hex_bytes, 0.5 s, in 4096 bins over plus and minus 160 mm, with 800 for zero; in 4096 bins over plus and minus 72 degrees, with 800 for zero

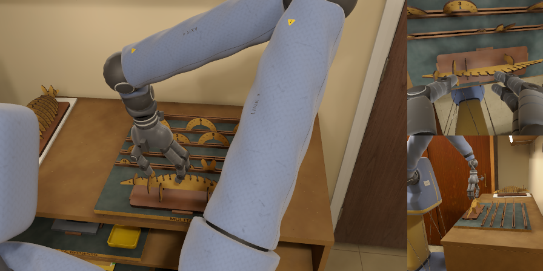R -142 771 755, 13 99 -1, 94 -13 -30, 76, tips 0 -50 176, 15 50 178, -15 48 178. Base. Camera 905, -2 65 76, 100 4 0

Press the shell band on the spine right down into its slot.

7FC7F085A78D8107FB82B8008008008007E3809800800800800800800
